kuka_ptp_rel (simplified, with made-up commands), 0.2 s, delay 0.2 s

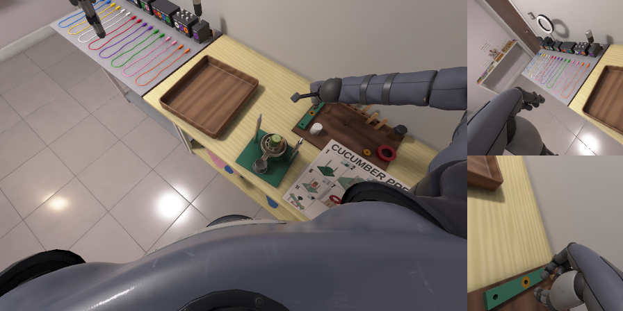R joints 73 62 -113 93 25 -49 78, 536 -435 129, -4 -26 -96, 98 -20 2, 6, tips 15 31 125, 16 62 125, 6 43 74, -10 40 66, -22 39 59. L joints 97 39 -71 106 64 -103 73, 560 170 524, 1 0 -100, -97 -26 -1, 96, tips 15 12 123, 21 -106 124, 4 -106 125, -13 -107 122, -28 -104 102. Torso joints 866. Base. Head -12 66. Camera 108 -12 754, 40 -8 -91, -21 -98 0

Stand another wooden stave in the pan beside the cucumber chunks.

R: PTP_REL {A1 -1.04, A2 -2.77, A3 1.65, A4 -9.07, A5 6.17, A6 0.84, A7 -0.90}
R: GRIP(6.1)
